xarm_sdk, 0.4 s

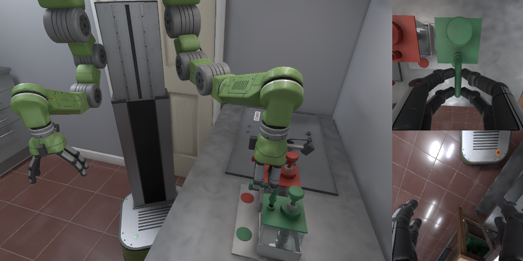R 373 -266 956, 0 0 -100, 0 100 0, 126, tips 18 -74 147, 18 74 147, -18 74 147, -18 -74 147. L 632 304 1027, 1 -1 -100, 89 -46 1, 6, tips 18 12 146, 18 -11 146, -18 -10 146, -18 12 146. Base. Camera 1026 46 1454, -84 18 -52, 21 98 -1
right.set_servo_cartesian([373.4, -266.4, 955.7, 180.0, -0.1, 180.0])
right.set_gripper_position(850)
right.move_thumb(18.4, -73.8, 146.7)
right.move_index(18.4, 73.7, 146.7)
right.move_middle(-18.4, 73.7, 146.7)
right.move_ring(-18.4, -73.7, 146.7)
left.set_servo_cartesian([632.1, 304.2, 1027.4, 179.5, 0.2, 62.6])
left.set_gripper_position(43)
left.move_thumb(18.3, 11.6, 145.8)
left.move_index(18.4, -10.7, 145.9)
left.move_middle(-18.4, -10.4, 146.4)
left.move_ring(-18.4, 11.7, 146.4)
base.move(0.0, 0.0, 0.0)

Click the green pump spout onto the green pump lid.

right.set_servo_cartesian([373.3, -266.1, 955.9, 180.0, -0.1, 180.0])
left.set_servo_cartesian([632.0, 303.6, 1015.8, 179.0, 0.4, 62.1])
left.set_gripper_position(0)
left.move_thumb(18.3, -1.5, 140.3)
left.move_index(18.4, 8.6, 136.4)
left.move_middle(-18.4, 10.8, 136.1)
left.move_ring(-18.4, -9.8, 136.0)
base.move(0.2, 0.2, 0.0)
